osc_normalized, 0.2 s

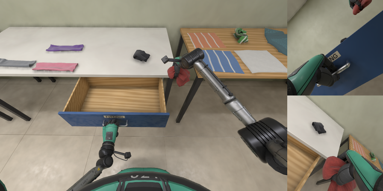R 616 -177 902, 9 0 -100, 100 -4 9, 13, tips 15 28 125, 22 56 126, 4 57 125, -12 50 122, -28 52 109. L 402 159 691, 71 -1 -70, -70 0 -71, 0, tips 15 -37 124, 21 -48 125, 4 -49 124, -12 -50 121, -27 -54 108. Base. Head 0 49. Camera 99 1 1359, 62 0 -79, 0 -100 0

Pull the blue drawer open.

[0.002, 0.000, -0.001, 0.000, 0.000, 0.000, 1.00, 0.000, 0.000, 0.000, 0.000, 0.000, 0.000, 0.000, 0.000, 0.000, 0.000, 0.000, 0.000, 0.000, 0.000, 0.000, 0.002, 0.000, -0.001, 0.000, 0.000, 0.000, 1.00, 0.000, 0.000, 0.000, 0.000, 0.000, 0.000, 0.000, 0.000, 0.000, 0.000, 0.000, 0.000, -0.009, -0.003, 0.001, 0.009, 0.000, 0.000, 0.000, 0.000]
